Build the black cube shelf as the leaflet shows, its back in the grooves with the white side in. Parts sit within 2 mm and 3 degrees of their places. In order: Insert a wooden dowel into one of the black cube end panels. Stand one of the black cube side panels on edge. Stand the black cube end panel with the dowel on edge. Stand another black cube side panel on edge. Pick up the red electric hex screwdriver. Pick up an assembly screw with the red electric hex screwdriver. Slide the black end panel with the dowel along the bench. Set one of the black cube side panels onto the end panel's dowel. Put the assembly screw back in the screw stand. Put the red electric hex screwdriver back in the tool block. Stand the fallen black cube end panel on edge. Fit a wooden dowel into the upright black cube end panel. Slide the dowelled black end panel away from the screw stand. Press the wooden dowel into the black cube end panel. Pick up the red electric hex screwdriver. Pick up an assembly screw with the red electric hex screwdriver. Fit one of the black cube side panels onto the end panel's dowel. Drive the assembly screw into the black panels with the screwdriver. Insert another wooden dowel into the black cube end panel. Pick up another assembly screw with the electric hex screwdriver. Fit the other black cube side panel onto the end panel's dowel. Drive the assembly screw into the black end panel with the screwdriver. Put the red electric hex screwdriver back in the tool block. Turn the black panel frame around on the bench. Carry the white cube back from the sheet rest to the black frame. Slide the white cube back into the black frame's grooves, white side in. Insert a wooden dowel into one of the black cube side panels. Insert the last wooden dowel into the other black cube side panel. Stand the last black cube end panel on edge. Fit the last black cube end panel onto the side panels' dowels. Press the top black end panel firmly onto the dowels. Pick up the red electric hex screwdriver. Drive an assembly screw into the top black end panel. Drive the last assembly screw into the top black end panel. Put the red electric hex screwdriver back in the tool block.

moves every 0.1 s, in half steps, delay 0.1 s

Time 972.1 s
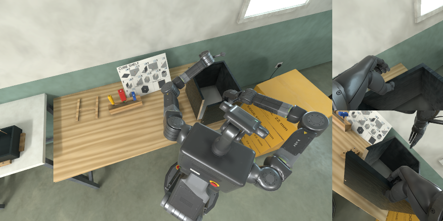C560 R596750411498600500458499591008t515531624i522554625m506554625r488552622l473552609e662683335 L575736495529592525518521404037t516477624i521427625m504424625r488421621l472420609e503727417

Lt500503500
hold
Rl501498499
hold
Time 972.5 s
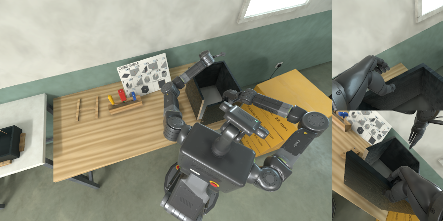C560 R596750410498600500458499591008t515531624i522555625m506554625r488552622l473551609e662682335 L575736494529592525518521404047t515484625i521423626m504422625r488421621l472420609e504727417

hold
hold
R498496499501502498500 L503504497501500506500
R496498505500504497500 L504512498498498512500
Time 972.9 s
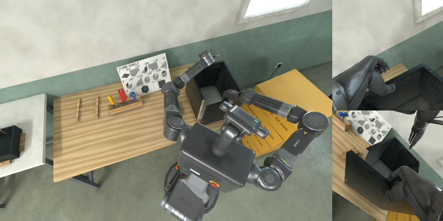C560 R596750410498600500458499591008t516531624i522555625m506553625r488552622l473550609e662682335 L575736494529592525518521404047t515484625i521423626m504422625r488421621l472420609e504727417

R495502509500506497500 L507524498496498517500
R496504515500508497500 L508530499496496520500
R497504513500508497500 L507538498498496519500
R496502512500506497500 L505536497499496514500
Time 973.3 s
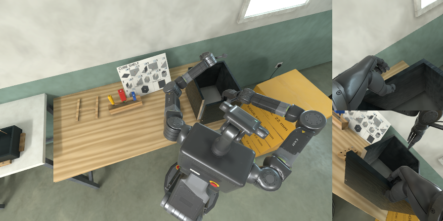C560 R595751413500600500462500592008t516531624i522555625m506553625r488552622l473550609e660683337 L575741495519595524518520404047t515484625i521423626m504422625r488421621l472420609e507726417

R497500507e488500511 L500538497500498510500
R496500505500502500500e490500510 L501536496
R497498503e491498508 L501534496
R497496503t504546475l502499500 L501528496
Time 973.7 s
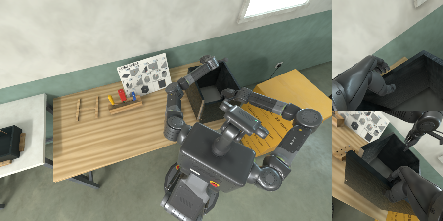C560 R594753415501600500464501593008t516531624i522555625m506553625r488552622l473550609e658683339 L575749495511597523518521404047t515484625i521423626m504422625r488421621l472420609e510728417

R497496503 L501522493
R499500502 L502518491
R500500500 L502510491
R500500500 L502506491
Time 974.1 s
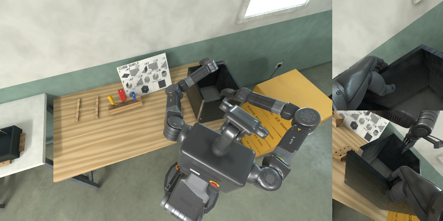C560 R594754416501600500465500593008t516531624i522555625m506553625r488552622l475550609e657683340 L576754494512597523517521404047t515484625i521423626m504422625r488421621l472420609e509731416

L501502493
hold
hold
hold
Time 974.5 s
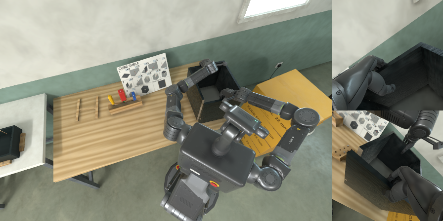C560 R594755417501600500464500593008t516531624i522555625m506553625r488552622l475550609e657684341 L576756494512597523518521404047t515484625i521423626m504422625r488421621l472420609e509731415

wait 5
R500494500 L501496496
R499494504
R498494506 L502496494
R498494506
R499494504i497471484l500500499 L502496494
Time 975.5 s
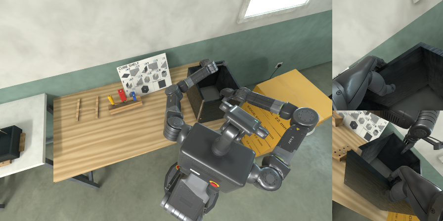C560 R594755418501600500464500593008t516531624i522555625m506553625r488552622l475550609e656684341 L576755493512597523518521404047t515484625i521423626m504422625r488421621l472420609e509731415

R500494503
R499494502
R499494502 L499498494
R499494502i497470483l500501500
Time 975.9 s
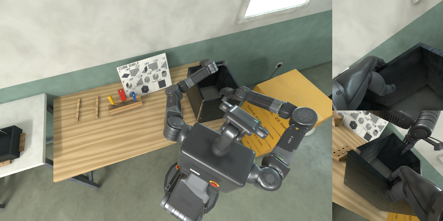C560 R593755419501600500464501593008t516531624i521555626m506553625r488552622l474551608e655685342 L576755493512597523518521404047t515484625i521423626m504422625r488421621l472420609e509732415

R499494502 L499496494
R499494502 L501496496
R499494502
R499494504 L502496494
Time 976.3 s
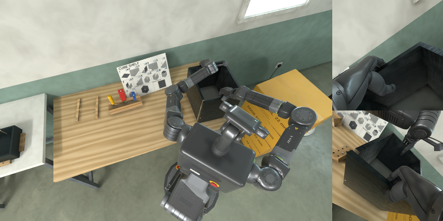C560 R593755420501600500464501593008t516531624i522554626m506553625r488552622l474552608e655685343 L576755493512597523517521404047t515484625i521422626m504422625r488421621l472420609e509732415

R499494504i497472484l499501500
R498494506
R498494506 L501498496
Li501503499
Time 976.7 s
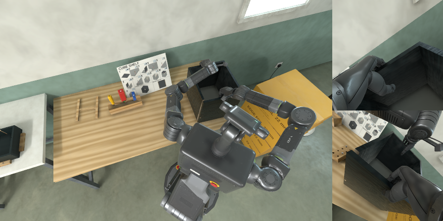C560 R593755420501600499464501593008t516530625i521554625m506553625r488551622l473552608e654685343 L576755492512597523518521404048t515484625i521421626m504422625r488421621l472420609e509732415

hold
Lm500502500
Li500505500
L503496493
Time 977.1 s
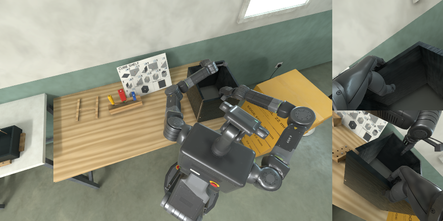C560 R593755421501600499464501593008t516530625i521554625m506553625r488551621l473553608e654685343 L576755493511597523517521404049t515484624i521420625m504421625r488421621l473419609e509732415

Li500506500m500503500l500502500
hold
Li500507500
Li500507499
Li500508499m500504499
hold
R498494499 Li499509499
R499494502 L504496488
R497494503 L505496484
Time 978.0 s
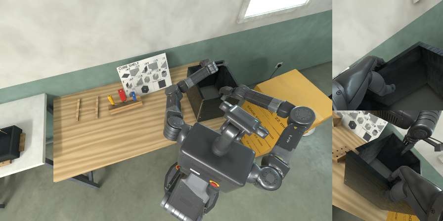C560 R593755421501600500464501593008t516530625i521554625m506553625r488551621l473553608e654685343 L576755493512597523518521404049t515484624i521420625m504421626r487421621l473420609e509732415

R496494505 Li500510499
R497494507t505548474m499487493r500496498 L507496482m501505499
R497494507 L508496481i500511499r500501500l500502500
R497494507 L509498479i500512499
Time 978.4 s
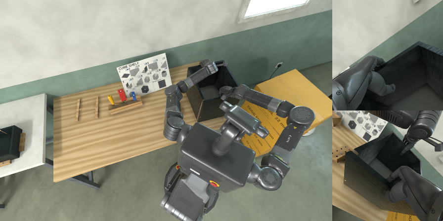C560 R593755422501600499465501593008t516528625i521552625m506551625r488550621l473553608e654685344 L576755492511597523518521404050t515484624i521419626m504420626r487421622l473419609e509732415

R495494509t505549473i497475485m499490494 L512496479i500513498
R496494512t507551471i498477487m500489493r501496498 L512496479i500514498m500507498r500502500l499503501
R496494512 L513496477i500515498
R496494512 L514496476i500516498m500508498r500503500l500504501
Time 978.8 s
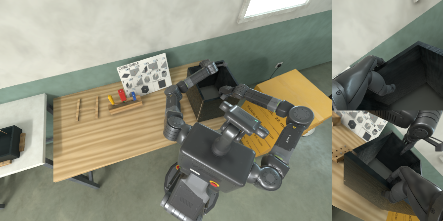C560 R593755423501600498465502594009t516527625i521550624m507550624r488549620l473553608e653686344 L575755492511597523518521404051t515484624i521418625m504419626r487420622l472418609e508732415

R493494512 L516496474i500517498m500509498l500505501
Rm497492495 L517496473i500518497m500510498l500506501e502498501
R494494511 Li500519497r500504499
Li500520497m501511498l500507501
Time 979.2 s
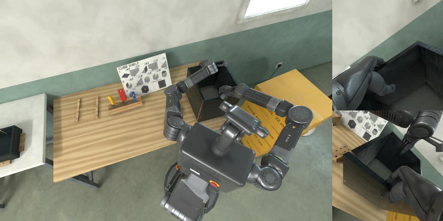C560 R593755423501600498465502593009t516525625i521548623m506548623r489547620l473553608e653686345 L575755491511597523518521404051t515484624i521417625m504419626r487420622l472417609e508732415

Li500521497r501505499l501507501
Li500522496m501512497l501507501
Li500523496m500512497l501507500
Li500523496m500513497l501508500
Li500524496
Lr500505499
Li500525495m501513496
L519498477501502498500l500505501
R498494506 L518498481i500525495
R500494500 L516498490i499526495m500513497r500504500
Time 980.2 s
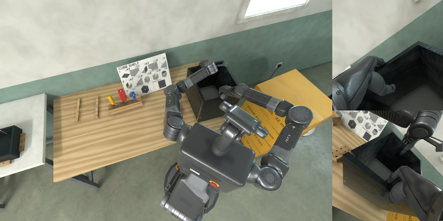C560 R592755423501600498464502593009t516524625i521548623m505548622r489547619l473553608e653686345 L575755491511597523518521404049t515484624i521420625m504421625r487422621l473421609e507731415

R502494494 L514498496m500513497l500504501
R502494491 L510498500i499524494l500502500
R503494490t506552472m500492495 L507498501m501508497r500499500l500499500
R503494490i498478487m500490494r500497498 L506498502i500517495m501505498r500497500l500496499
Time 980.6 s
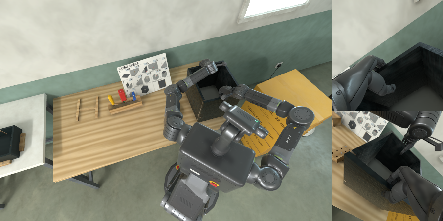C560 R593755422501600499464501593008t516527625i521550624m505550623r489549620l473553608e654686344 L575755493512597523518521404041t515484625i520428625m504428624r487426621l473425610e508731416

R502496491 Li500513496m500501499r500497500l500495499
L505496494i501509497m500496501r500498500
Rt506549473i498476486m498488493 Li501505499m499491503
Li501503500m500491503
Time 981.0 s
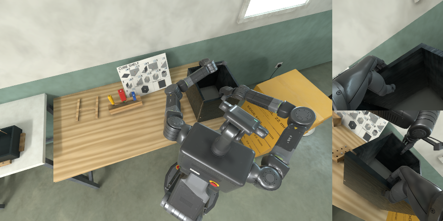C560 R593755421501600500464500593008t516528625i521552625m508551624r488549620l473553608e655686343 L575755494512597523518521404036t515484625i520434623m504432622r487423621l473421609e509731416

Li500501500
R501492496 Li500499500m500498500
Li500498500
Li500497501
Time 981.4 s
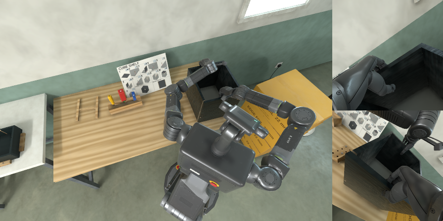C560 R593755421501600500464500593008t515528624i520552625m502551623r488550620l473553608e655686343 L575755494512597523518521404042t515484625i521432624m504423625r487422621l473420609e509731416

Li500496501
R501492496500500500500 Li500495501
Rt506549474i498475485r501495498 Li500494500
hold
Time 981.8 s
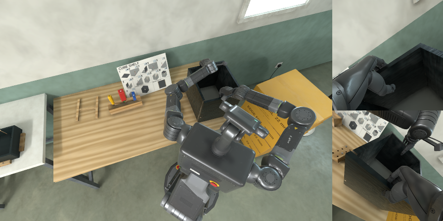C560 R593755421501600500464500593008t515528624i520552625m502551624r488550620l473553608e655686343 L576755494512597523517521404045t515484624i521427625m504423625r487422621l473420609e509731416

hold
R499498494t504542481i498479489m503489494r501496498
Rt501517496i499492497m501496498r500498499
Rt500499500i500501500m500501500r500501500
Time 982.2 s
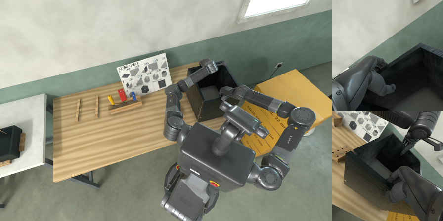C560 R593755421501600500464500593008t515528625i521552625m502551624r488550620l473553608e655686343 L576755494512597523517521404047t515484624i521423625m504423625r487422621l473420609e509731416

Ri500501500m500501500l500502500
R501498496t500499499i500501499m500502499r500502500l500503500
Rt500499499i500502499r500502500l500503500
Rt500497500i500505500m499506500r500506500l500506500
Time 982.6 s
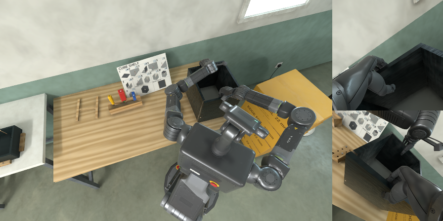C560 R593755421501600500464500593013t515526625i521555625m501553624r488552621l473554608e655686343 L576755494512597523518521404047t515484624i521423625m504423625r487422621l473420609e509731416

Rt500495500i500513500m500512501r500511501l498513501
Rt500492500i500516501m502512501r500515501l499513501
Rt500495500i500513501m501513501l499515501
R500498497t500498500m502510501r500511500l501510500
